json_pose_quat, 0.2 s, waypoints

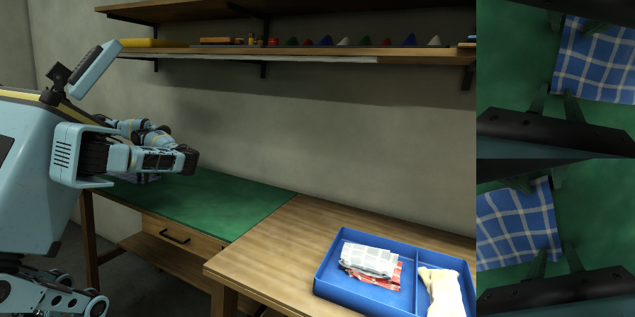R 468 -29 16, 3 5 -100, 0 -100 -5, 35. L 577 -35 17, -4 5 -100, 5 100 5, 32. Base. Camera -477 -1053 513, 84 47 -27, 50 -86 5
{"right": {"position": [0.468, -0.029, 0.016], "rotation": [0.024, -1.000, 0.001, -0.017], "gripper": 0.035}, "left": {"position": [0.577, -0.035, 0.017], "rotation": [0.019, -0.026, -0.999, -0.026], "gripper": 0.032}, "base": [0.000, 0.000, 0.000]}

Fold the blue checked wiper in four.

{"right": {"position": [0.468, -0.029, 0.010]}, "left": {"position": [0.577, -0.034, 0.011], "rotation": [0.017, -0.020, -0.999, -0.026]}}
